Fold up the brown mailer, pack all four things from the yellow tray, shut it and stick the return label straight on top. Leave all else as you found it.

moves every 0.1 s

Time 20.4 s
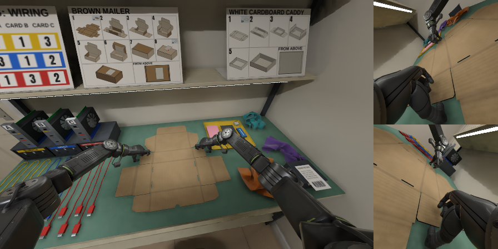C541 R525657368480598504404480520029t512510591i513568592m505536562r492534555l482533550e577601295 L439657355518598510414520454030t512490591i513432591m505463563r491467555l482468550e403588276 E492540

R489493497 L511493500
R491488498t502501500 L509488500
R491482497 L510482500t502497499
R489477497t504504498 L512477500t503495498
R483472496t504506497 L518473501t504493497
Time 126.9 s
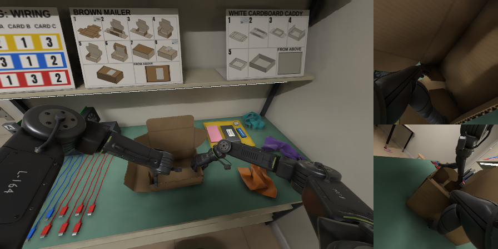C540 R517653335481598499403481486014t512525604i518550604m503553604r489552602l477556592e597591292 L463642323470592477533487406080t513530590i520392591m503391592r489390589l475396572e429548299 E492540

Rt500499499i500503500m500503500r500503500l500503500
Rt500499499i500504500m500503500r500503500l500503500
Rt500498499i500504500m500504500r500504500l500505500
Rl501505500 Li478508501
Rt500499500l501504500
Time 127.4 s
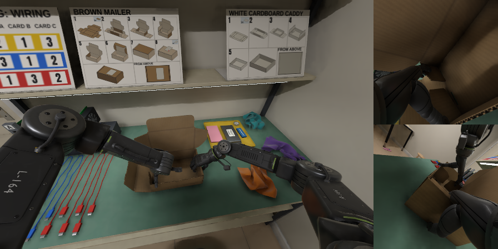C540 R517653335480598500403481487023t512522603i518555604m503558604r489557602l476562592e597592292 L463642323470592477533487406080t513530590i520392591m503391592r489390589l475396572e429548298 E492540

Lt499499500
R504513499t500501500l501501500
R505510498l501499500 Lm521501498
R505505498497500501500
R505500498 Li478507500
R505493498l500499500 Lt499498502m521501498
R504485498499500501500
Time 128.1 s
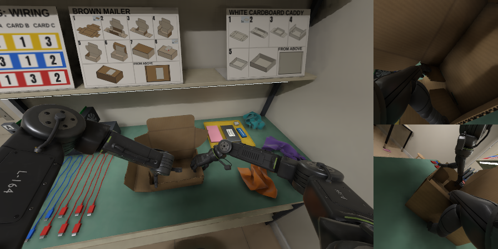C540 R518653334481598499403481487022t512522603i518556604m503559604r489558602l477562592e598591291 L463642323469592477532488406080t513531589i520392592m503391592r489390589l475396572e429548298 E492540

R503474499i500499500
R501464499500500499500
R500460499 Lt501499502i478507500
R502461500500500497500i500498500 Li478507500m521503499
R506468501500500497500e507481504 Lt502499501i478507499
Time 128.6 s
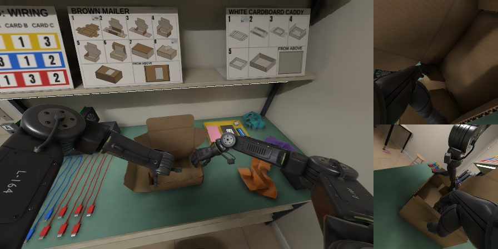C541 R518641334482598498402482487023t512522603i518557604m503559604r489558602l477561592e601585291 L463642322469592477533488406080t511530591i520391592m503389592r489390589l475396572e428547297 E492540

R511477504500500496500i500498500 Lt502499501m521504499
R513487505500500497500t500499501i500501500r500502500l500501500
Ri500502500 Lt502499501m520505499
R504498501t500498501i500503501m500501501r500502500
R501499500t500498501i500503501r500502500
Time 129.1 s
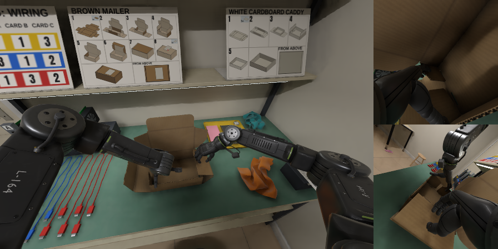C541 R522633335486599498402486488024t512521604i518557605m503559604r489560602l477562592e603580291 L462642322469592477532487406080t512530591i520391591m503390591r489390589l475396572e428547297 E492540

Ri500503501m500502501
Rt500498500 Lt502499501
hold
R504500500500500504500t501494500i500506500m500505500r500505500l500506500 Lm520504500
R510500500499501511500t501490500i500510500m500509500r500509500l501508500 Lt503499501
R516500501498502518500
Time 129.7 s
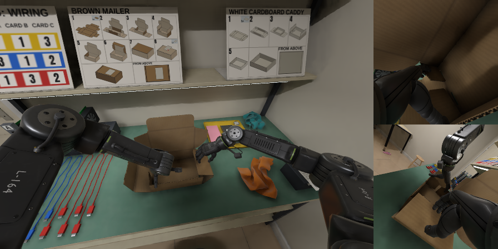C541 R524633335481598498403481488038t513514604i518564606m503565605r489565602l477567592e605581289 L463642322469592477532487406080t512530590i520391591m503390592r489390589l475396572e428547297 E492540

R518501501497502521500l500505500 Lm520505500
R517502501498502522500l500502500
R514505501498502522500 Lt502499500
R511508501498502522500 Li478507500
R508511500498501523500
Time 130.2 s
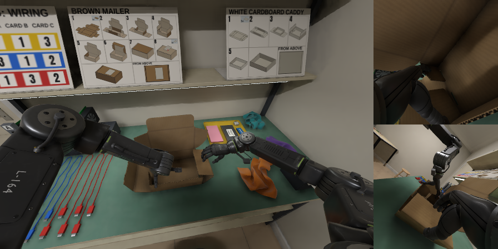C541 R530634336449586495414449492048t513509604i518569606m503569605r489570602l477571592e608588282 L462642322469592477532487406080t513531589i520392591m503390592r489390589l475396572e428547297 E492540

R505513500498501523500
R501514499498501523500 Lt502498502
R495515498498501522500
R488514497498500520500
R482509496 Lm520505500
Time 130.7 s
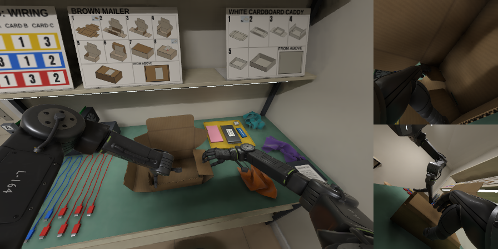C541 R528639336425566493434425494048t513509604i518569606m503569605r489570602l477571592e601599279 L462642322469592477532487406080t512530590i520392591m503391592r489390589l475396572e428547297 E492540

R477501495500500503500e489513499 Lt503498502
R477496495501500496500e495507498
R478496496501500492500e498503499
R480499496501500492500
R483502497501500492500t500501500
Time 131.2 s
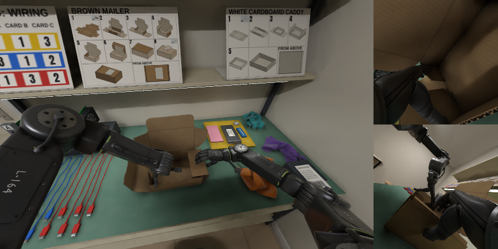C541 R519639334429570494430429493049t513508604i518569606m503569605r489570602l477571592e598602279 L462642322469592477532487406080t513530590i520392591m503391592r489390589l475396572e428547297 E492540

R486504498501500493500t499502500 Lt503498502
R489506498501500494500
R492505498 Li478506500
hold
Rt501503501
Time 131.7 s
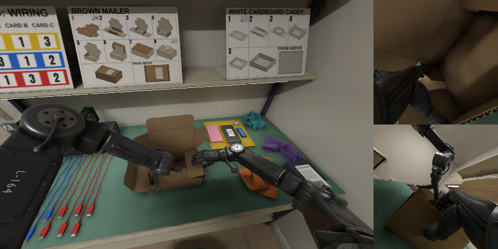C541 R516641334434574494426433493049t512508604i518569606m503569605r489570602l477571592e597602280 L462642322469592477532487406080t513530590i520392592m503391592r489390589l475396572e428547297 E492540

hold
Li478506499
hold
Rt501502500
R498501499500500498500
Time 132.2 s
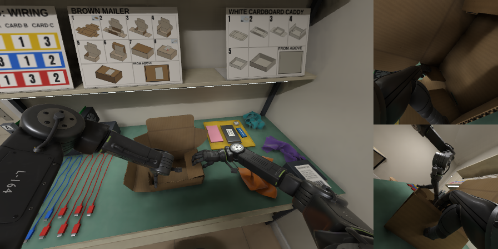C541 R516641334434575494426433493048t512509605i518569606m503569605r489570602l477571592e597602280 L462642322469592477532487406080t513530590i520392592m503391592r489390589l475396572e428547297 E492540

R496504499500500492500
R494507499501500485500t501501499 Lm520504500
R493509499502500481500 Li478506499
R493508499502500480500 Li478506498
R494508499502500479500
